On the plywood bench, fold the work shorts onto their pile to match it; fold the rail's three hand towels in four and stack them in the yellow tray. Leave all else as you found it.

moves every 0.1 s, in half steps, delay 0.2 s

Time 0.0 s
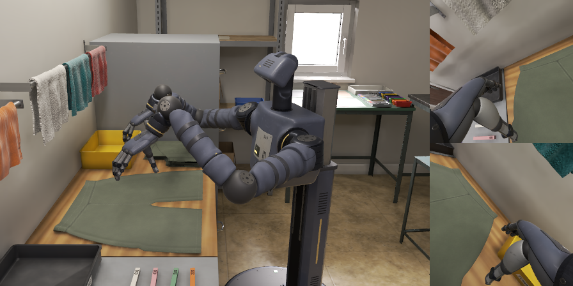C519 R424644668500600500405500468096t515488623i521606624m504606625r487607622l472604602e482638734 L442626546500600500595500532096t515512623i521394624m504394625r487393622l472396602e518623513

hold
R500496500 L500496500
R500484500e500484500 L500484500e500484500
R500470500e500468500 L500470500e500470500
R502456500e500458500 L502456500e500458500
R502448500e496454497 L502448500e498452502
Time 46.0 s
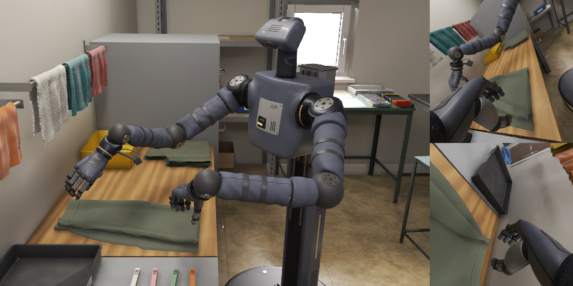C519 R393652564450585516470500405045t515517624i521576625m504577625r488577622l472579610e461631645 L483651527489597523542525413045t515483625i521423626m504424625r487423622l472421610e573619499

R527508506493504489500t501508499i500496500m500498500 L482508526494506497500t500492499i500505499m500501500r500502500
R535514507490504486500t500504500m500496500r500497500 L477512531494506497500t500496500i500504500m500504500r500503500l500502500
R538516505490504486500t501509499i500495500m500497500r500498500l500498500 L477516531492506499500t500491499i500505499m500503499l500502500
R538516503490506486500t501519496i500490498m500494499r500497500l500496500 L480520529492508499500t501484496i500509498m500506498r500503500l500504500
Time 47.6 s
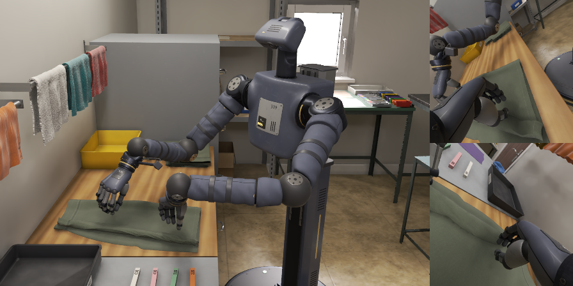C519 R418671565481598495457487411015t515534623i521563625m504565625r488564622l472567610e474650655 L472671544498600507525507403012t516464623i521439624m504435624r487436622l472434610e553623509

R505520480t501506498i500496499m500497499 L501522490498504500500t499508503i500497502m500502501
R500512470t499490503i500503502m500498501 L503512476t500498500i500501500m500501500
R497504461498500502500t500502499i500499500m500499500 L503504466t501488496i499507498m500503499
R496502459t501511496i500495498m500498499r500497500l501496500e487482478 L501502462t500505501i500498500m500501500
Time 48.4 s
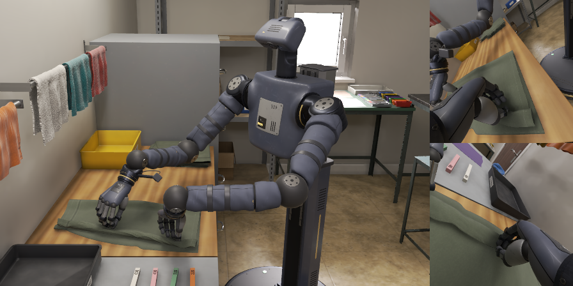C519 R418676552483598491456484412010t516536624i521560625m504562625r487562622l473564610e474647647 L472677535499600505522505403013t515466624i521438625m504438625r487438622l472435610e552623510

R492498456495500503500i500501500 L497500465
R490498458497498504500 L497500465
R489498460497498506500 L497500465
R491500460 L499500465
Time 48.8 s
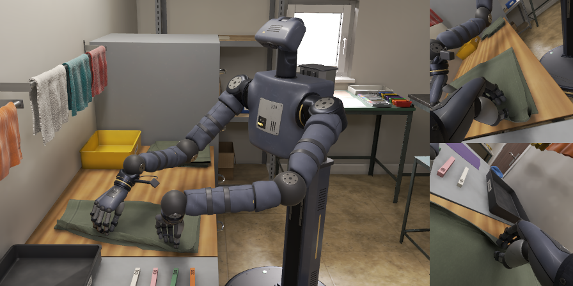C519 R416676543481597488457481412015t515532625i521562626m504562625r488563622l473565610e474644639 L471677527499600505522506403015t515468624i521438625m504438625r487438622l472435610e550622510

R493500463495500503500 L499500467
R495498465495500503500 L499498467
R499498467495500503500 L499498467t500499500
R500494470495502505500 L499494467
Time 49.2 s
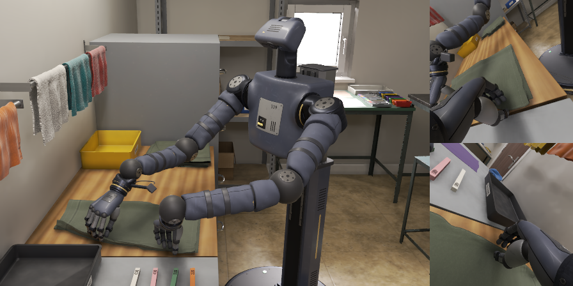C519 R415676535478597486458477412015t515532625i521562626m504562625r488563622l473565610e474640632 L471677520499600505522506403016t515469625i521438625m504438625r487438622l472435610e548620511

R502486472493502505500 L500486470
R501480478491504505500 L500478470
R500480484492504503500 L501476476
R502486488495502503500 L500482484
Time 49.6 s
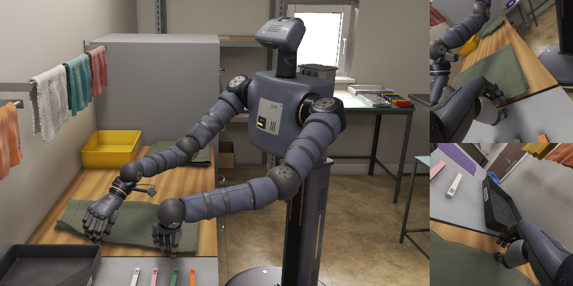C519 R415673528475595481457472414015t515532625i521562626m504562625r488563622l473565610e475638628 L471674513499600505522506403015t515468625i521438625m504438625r487438622l472435610e546618511

R499492494 L499490492
hold
L500500500
R500500500498500500500
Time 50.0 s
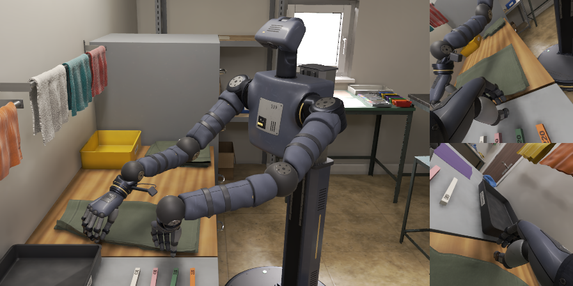C519 R414671527473594480457470415015t515532625i521562626m504562625r488563622l473565610e476637627 L471671511499600505522505403015t515468625i521438625m504438625r487438622l472435610e545616511

hold
hold
B500500498
B500500488
B500500471
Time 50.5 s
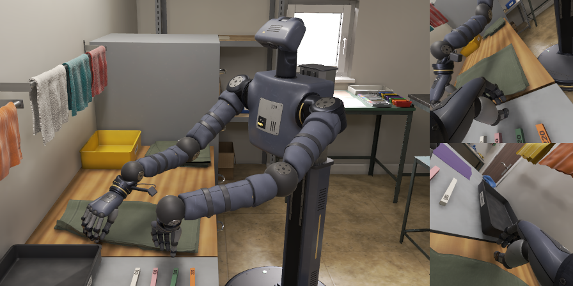C519 R414671527473594479457469415015t515532625i521562626m504562625r488563622l473565610e476638627 L471672511499600505522505403015t515468625i521438625m504438625r487438622l472435610e545616511

R499500506 L497498504498502500500 B500500453
R497500508 L495498505 B500500441
B500500437
L500500502 B500500440
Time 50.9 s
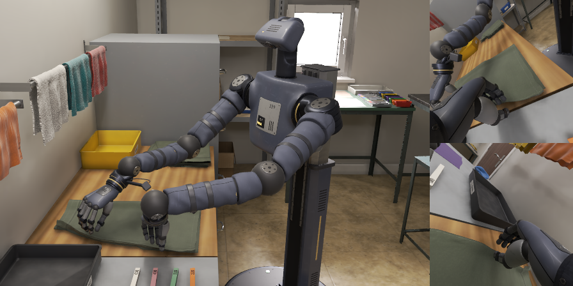C519 R403671547471594483447469421015t515532625i521562626m504562625r488563622l473565610e476638640 L457671525499600505509505401015t515468625i521438625m504438625r487438622l472435610e531616516

B500500449
B500500464
L502500498 B500500482
R501498496 L503500496
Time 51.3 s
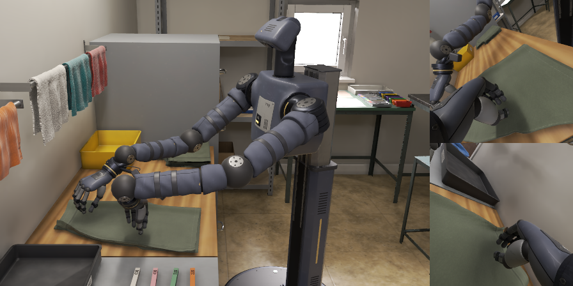C519 R392671575469594487435469430015t515532625i521562626m504562625r488563622l473565610e478638655 L442672544500600504494504400015t515468625i521438625m504438625r487438622l472435610e513616524

R503498494
hold
hold
hold
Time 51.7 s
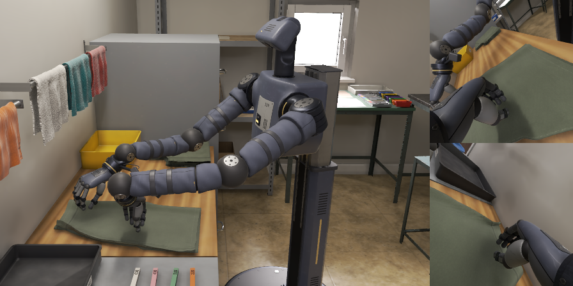C519 R392671575469594487435469431015t515532625i521562626m504562625r488563622l473565610e479638655 L442672544500600505493505400015t515468625i521438625m504438625r487438622l472435610e513616524

R516492502500502498500t500499500m500501500 L509494495500494500500t500501500m500499501r500499500
R536486501501504496500t500498500i500502500m500502500r500502500l500502500 L518488488500486500500t500502500i500498501m500498501r500498500l500498500
R558478502501506494500 L529482480500476500500m500498500
R572472502501510492500t500497500i500503500m500502500r500502500l500502500 L537478479500470500500t500503500i500498500m500498500r500498500l500497500
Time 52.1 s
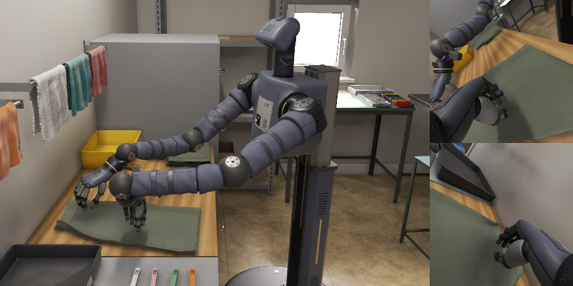C519 R395670576470595488434470432016t515531625i521562626m504563625r488563622l473565610e480640656 L443671544500600504498504400016t515469625i521437625m504437626r487437622l472435610e516617520

R578472503503510492500e517526523 L540478477500468500500
R580474503503510490500t500497500i500502500m500502500r500502500l500502500e502512531 L539480479502468500500t500503500i500498500m500498500r500498500l500498500
R578480503503510490500e493504533 L537484479502466500500i500498500r500498500
R579484501501510490500t500498500i500502500m500503500r500503500l500503500e499506522 L537486481500466500500t500502500i500497500m500497500r500497500l500498500
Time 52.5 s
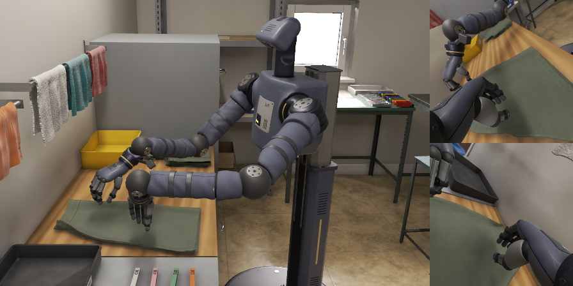C519 R409665576473596491428474435021t515529625i521565626m504565625r488565622l473567610e484645659 L450666539499600504518504402021t515471625i521436625m504436626r487435622l472432610e527618511

R579486501503510490500m500502500 L537488481500468500500i500498500m500498500
R579486501503508490500t501498500i500503500m500502500r500502500l500503500 L537488483502468500500t500502500i500498500m500497500r500498500l500498500
R577490501503508490500i500502500e506506503 L538492485502468500500
R575494500501510490500t500497500i500502500m500502500r500502500l500502500e501502504 L536494485500468500500t501503500i500498500m500498500r500498500l500497500
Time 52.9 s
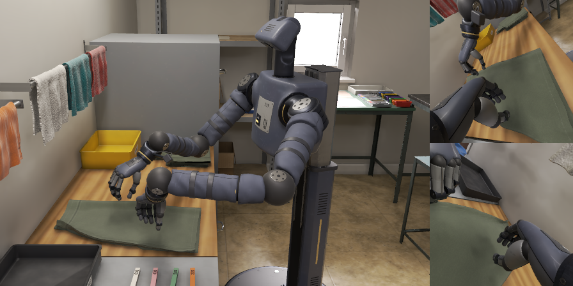C519 R428661577480598494422480441026t515526625i521567626m504568625r488568622l473570610e486649664 L459663535498600504544505410026t514473625i521433625m504432625r487432622l472430610e545617500

R575496500501510490500t500498500e510508497 L534498487500466500500
R577500501501510492500t500497500i500502500m500503500r500503500l500502500 L536500489500466500500t500503500i500497500m500498500r500497500l500497500
R581502497503508492500m500502500 L538502489500466500500i500498500r500498500
R587504496501508494500t500498500i500503500m500502500r500502500l500502500 L540502489500466500500t500502500i500498500m500498500r500498500l500498500
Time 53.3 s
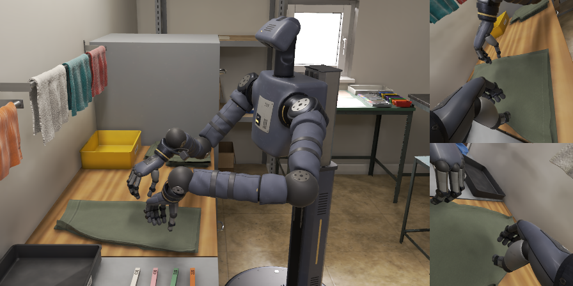C519 R445660577485599496416485447031t515524625i521570626m504570625r488570622l473572610e488651664 L466663532497600504565505424031t515476625i521430625m504430626r487430622l472427610e559615495

R589506498501510494500i500502500 L540506489500466500500
R589508498501510494500t500498500i500502500m500502500r500502500l500502500 L540508491500466500500t500502500i500498500m500498500r500498500l501498500
R585512496501508494500e526514486 L540510491500466500500
R581514495499508494500t500497500i500502500m500503500r500502500l500503499e509504491 L538512491500466500500t500503500i500498500m500497500r500498500l500498500
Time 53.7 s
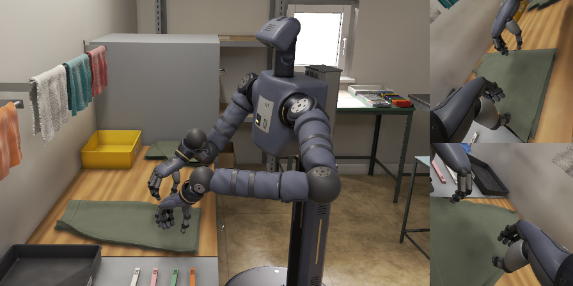C519 R464662577489599498412489453035t515522625i521572626m504572625r488573622l473574610e496656660 L475664530496600503582505443035t515478625i521428625m504428626r487427622l472425610e571610492

R571518496501510494500t500498500m500502500e503500494 L533514495500466500500t500502500i500498500m500498500
R559520498501510494500t500498500i500502500m500502500r500502500l500502500e499498494 L527518496500466500500t500502500i500498500m500498500r500498500l500498500
R545526498501508494500e504502499 L521522497502468500500
R533532499501506496500e514510502 L514526500502474500500
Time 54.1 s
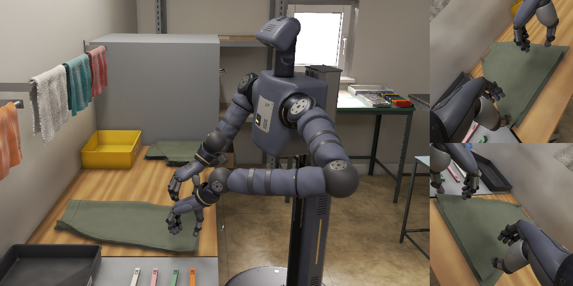C519 R479665576493600498409493459040t515519624i521574626m504575625r488575622l473577609e497656659 L482667528495600501594505465040t515481625i521426626m504425626r487425622l472423610e580606491

R520538499e517514508 L508532501500486500500
R508540499500500498500e512512514 L504534501
R502528500 L502522500
L500508500
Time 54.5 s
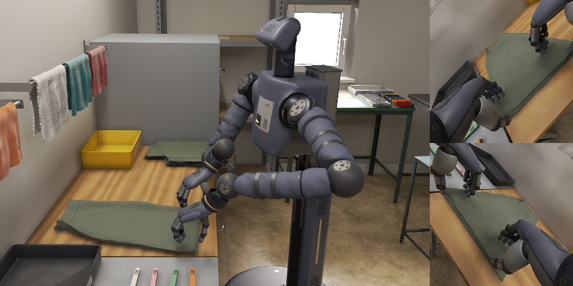C519 R484673576495600498408495461041t515519624i521575626m504575625r488576622l473578609e500658660 L484673528495600501597505477042t515481625i521425626m504425626r487424622l473422610e582607492

hold
hold
R498510502498500500500 L502510500500498500500
R496520501 L502520500
R498518502 L500516502
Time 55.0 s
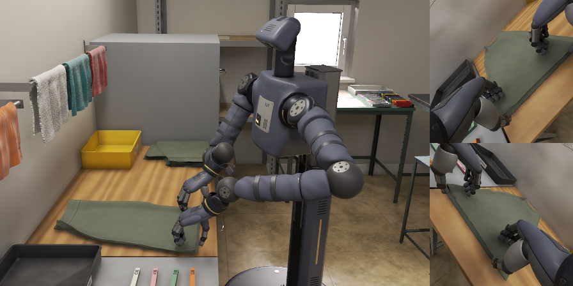C519 R484674576495600498408495461041t515519624i521575626m504575625r488576622l473578609e501659661 L484674528495600501597506477042t515481625i521425626m504425626r487424622l473422610e582608492

hold
L500500500
hold
hold
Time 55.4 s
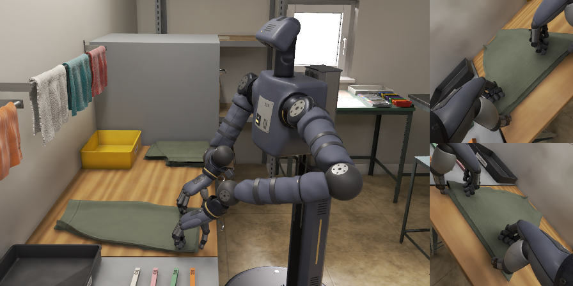C519 R484677576495600498408495461041t515519624i521575626m504575625r488576622l473578609e501660662 L484677528495600501597505477042t515481625i521425626m504425626r487424622l473422610e581609492

R500502500 L500502500
L500504500
R500504500 L500504500
hold
R500504500 L500504500500500498500
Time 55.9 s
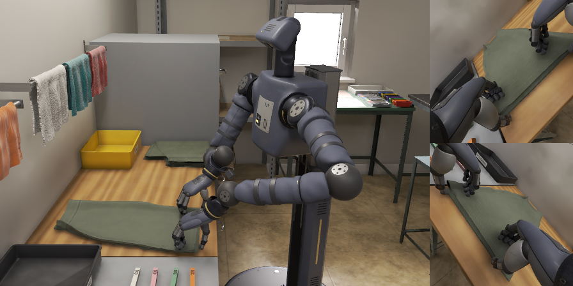C519 R484677576495600498408495461041t515519624i521575626m504575625r488576622l473578609e501660662 L484678528495600501597506477041t515481625i521425625m504425625r487424622l473422610e581609492

hold
R500504500 L500506500
R500504500t500499500
Lm500499500
Rt500501500i500499500r500497500l500497500 Lt500498500m500500499r500504500l500502500
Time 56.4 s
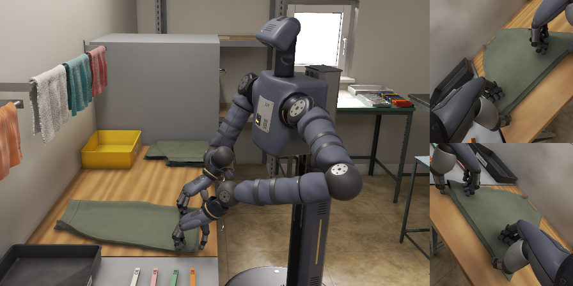C519 R484678576495600497408494461041t515519624i521575626m504575625r488576622l473578609e501660662 L484678528495600501597505477041t515481625i521425625m504425625r487424622l473422610e581609492

R500506500t501508499i500496499m500498500r500494500l500494500 L500506500t501493499i500503500m500501500r500506500l500506500
Rt501515497i500492498m500496499 Lt501488498i500506499m500503500
Rt502520496i499489498m500495499 Lt501482496i499509498m500505499
R500504500t501518495i499489498m500494499r500498500l500498500 Lt501482495i499511498m500506499r500502500l500503500
R500504500t501514496i499490498m500493499r500497500l500497500 L502506498t501484496i499511498m500506499r500503500l500503500
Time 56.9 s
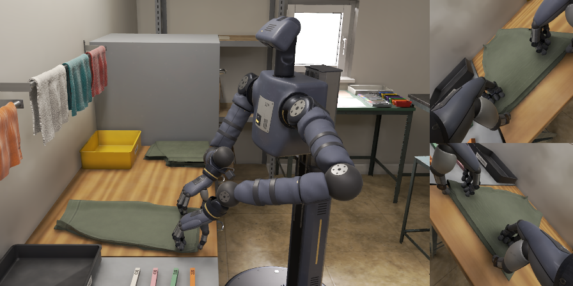C519 R484678576495600497408494461029t516529623i521571624m504574625r488570622l472572609e502660662 L484678528495600501597505477031t516473623i521427625m504427625r487430622l473428610e581609492

Rt500504499i500494499r500496500l500496500 L502506498t501494499i500508499r500504500l500504500
Rt500497502i500498500m500497500r500495500l500496500 L502508498t500502502i500504500r500504500l500504499
R502506500t499493503i500500501l500496500 Lt499507503i500502501m500502501r500504500l500504499
Rt499493503m500499501r500497500 Lt499507502i500501500r500503500l500503500
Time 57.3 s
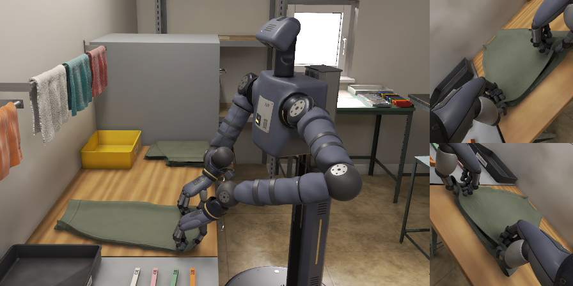C519 R484678576495600497408494461009t516542620i520563623m504568624r488567622l472569609e501660662 L484678528495600502597506477010t517458620i521435624m504432624r487433622l473432610e581609492

Rt499494502i500501501l500498500 Lr500503500
Rt500495502i501502501m500499501r500500499l500501500 Lt499505501i500499500m500500501r500499500l500499500
R500506500t500493501i501504501m500500501r500504500l500504500 Lt499507502i500498501m500499501r500496500l500496500
Rt500492501i500505501m500501501r500506500l500506500 Lt500509502i500496501m500498501r500493500l500494500
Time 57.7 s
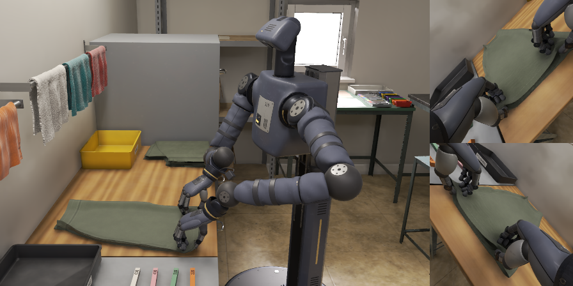C519 R484678576495600497408494461017t515534623i520564624m504568625r488563622l472565610e502660662 L484678528494600501597506477017t516466622i521435624m504433625r487437622l473435609e581609492

R500506500t500492501i500505501 Lt500508501l500495500
Rt500493501i500505501r500503500 Lt500507501i500496501m500498500
Ri501505501m500501501 Lt500506501i500496501
Rt499494501 Lt500506501i500496501m500498500
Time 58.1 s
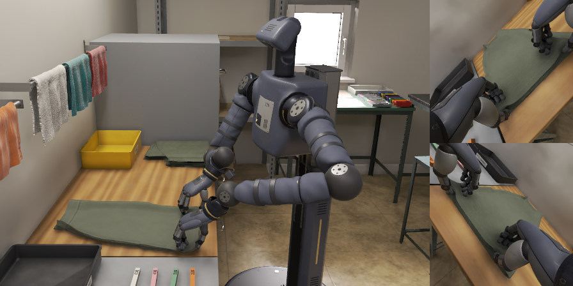C519 R484678576495600497408494461025t515527624i521566625m504568625r488569622l472571610e502660662 L484678528494600501597506477025t515472624i521433625m504432625r487431622l472429609e581609492

R500506500t500498500i500502500r500496500l500497500 Lt500502501i500498501r500503500l500503500
Rt500506499i500497500m500499500r500493500l500494500 Lt500494499i500502500m500501500r500506500l500506500
Rt501513497i500494499m500497499r500494500 Lt501486496i500506498m500504499
Rt501519495i500490498m500495498 Lt502480494i500510497m500506499r500504500
Rt502520493i499488496m500493498l500498500 Lt502481494i500511497m500506499l500502500
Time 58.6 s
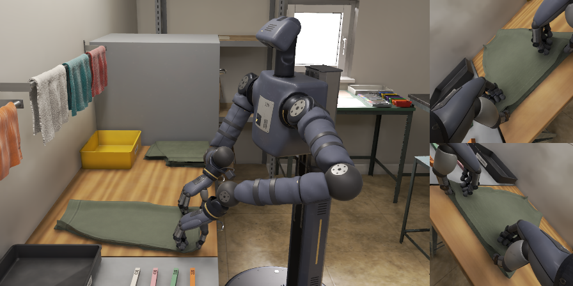C519 R484678576495600497408494461027t515527624i521568625m504569625r488566622l472568610e502660662 L484678528495600501597505477026t515473624i521433625m504431625r487433622l472431609e581609492

Rt502518493i499487496m500493498r500499500 L504506499t502481492i499513496m500506498
Rt502516493i499488496m500493498r500498500l500498500 L504506499t502482491i499515495m500507498r500502500l500502500
Rt502515493i500487496m500494499r500497500l501498500 L502508498i499515495m500507498r500503500l500503500
R500506502t501513494r500497500l501497500 L503510496t501486493i500514496
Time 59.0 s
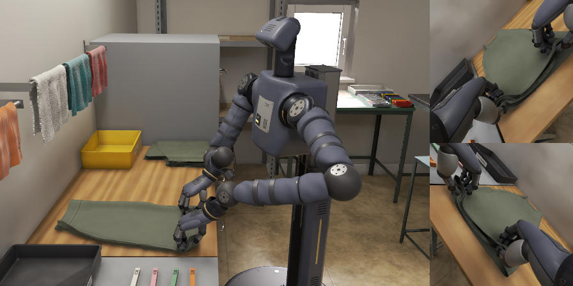C519 R484678576495600497408494461002t517545619i521561624m504562623r488563622l472564610e502660662 L484678528495600502597506477003t517455619i521438624m504436624r487437622l472435609e581609492

R500508502t501509496i500489497r500497500l500497500 Lt501488495i500513497m500505499r500503500l500502500
Rt500504499i499491498m500497500r500497500l500497500 Lt500492497i500511497l500502500
Rt500500501i499494499m500498500 Lt499497499i499508498m500503499r500503499l500502500
Ri500493499l500498500 Lm500503499l500502500
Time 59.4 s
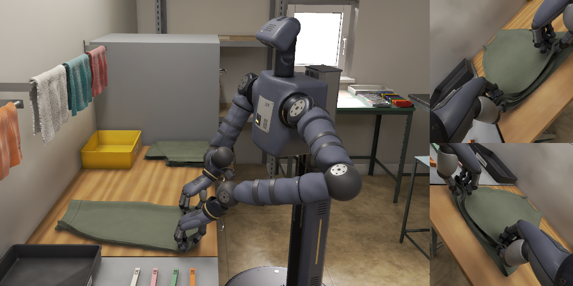C519 R484678576495600497408494461001t517545620i521561625m504560624r488558622l472560610e502660662 L484678528494600502597506477002t517455620i521439624m504438624r487440622l472439609e581609492

Rt500502500r500498500 Lt499495499i499509498
Rt500505498i500492497m500497499 Lt500490496i500511497m500505499
Rt501514494i499487496m500495499l500499500 Lt502478488i500518493m501508497r500501500
R502508500t502519491i499485494m501493498 Lt503474485i499521492m501510497r500502500l500501500
Rt503526485i499480491m501491496 Lt503474484i499521491m500510496
Rt503528484i499478491m501490496r500498500l500499500 L504510499t503473484m500510496
Li499522491m500511496r500502500l500501500
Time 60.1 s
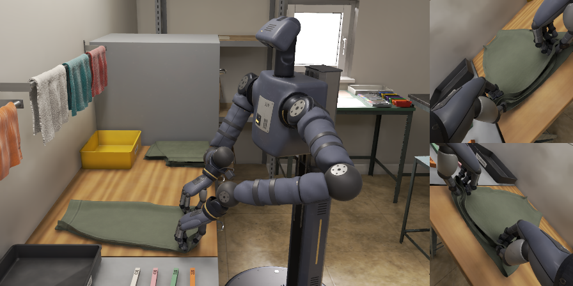C519 R484678576495600497408494462000t517545621i522560625m504559624r488556622l472558610e502660662 L484678528494600502597506477000t518455620i521440625m504439624r487443622l472441609e581609492

Rt503528483l500498500
Rt501529483m500489496r500498500 Lt501472484l500502500
Ri492479491l500498500 Lt500471483r500502500
Rt500530482 Lm501511496
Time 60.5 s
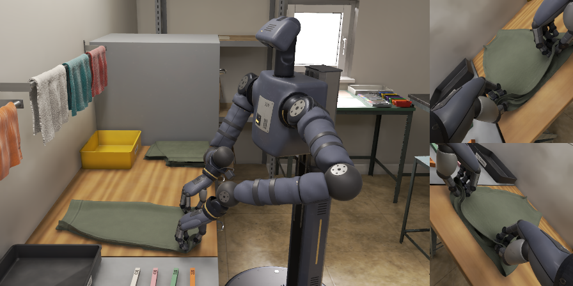C519 R483678576494600497408494462000t521545621i528559625m504558624r488554622l472556610e502660662 L484678528494600501597506477000t521456621i529441625m504440625r487444622l472442609e581609492

Ri493477490m501490495 Lt499470483
R500508502l500499500
Rr500499500 Lm500511495l500501500
R500508500m500489495 Li490521491r501502500
